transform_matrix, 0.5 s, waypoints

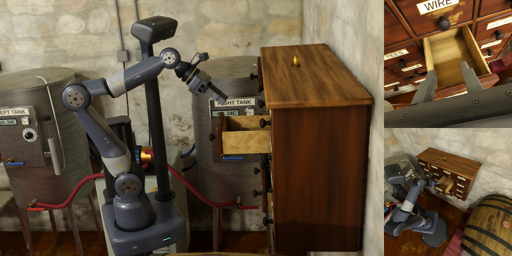R 203 333 1418, 42 64 -65, 87 -49 8, 44. Camera 1498 -195 1860, -89 28 -36, 33 94 -9
matrix: 0.270 0.867 0.419 0.203 0.592 -0.493 0.637 0.333 0.759 0.077 -0.646 1.418; gripper: 0.044

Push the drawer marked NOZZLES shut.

matrix: 0.154 0.867 0.474 0.185 0.675 -0.442 0.590 0.282 0.721 0.229 -0.654 1.336
